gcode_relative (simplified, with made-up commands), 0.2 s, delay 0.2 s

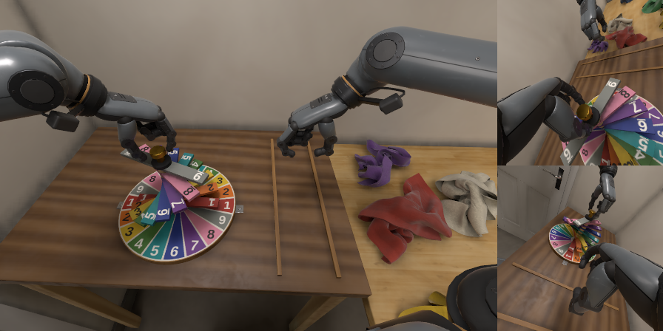R 443 -214 190, -14 2 -99, 36 93 -3, 24, tips 17 19 107, 26 74 109, 6 44 75, -13 41 66. L 505 98 215, 0 0 -100, -47 88 0, 23, tips 17 -19 123, 26 -74 125, 6 -44 75, -13 -40 66. Base. Camera 130 -18 525, 67 -15 -73, -22 -98 0

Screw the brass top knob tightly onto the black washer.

T1 G91 G1 X0.0 Y0.0 Z0.0 A0.0 B0.0 C0.0 S24.0
T2 G91 G1 X-1.8 Y1.2 Z-0.3 A0.1 B0.1 C19.7 S26.4
